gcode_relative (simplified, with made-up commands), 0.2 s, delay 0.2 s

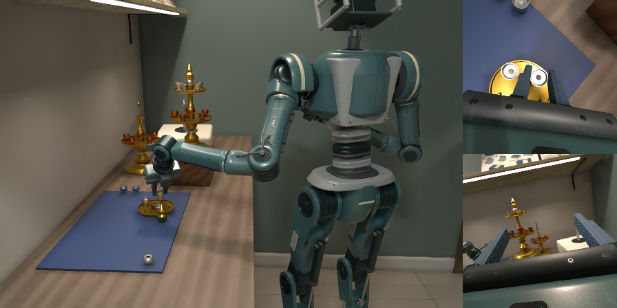R 305 75 306, 46 80 38, 87 -50 1, 110. L 145 630 56, 50 5 -87, 11 -99 0, 27. Base. Camera -1060 800 577, 90 -32 -31, -33 -94 0

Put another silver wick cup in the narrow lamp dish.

T2 G91 G1 X-0.1 Y-0.1 Z-8.4 A0.0 B0.0 C0.0 S21.5
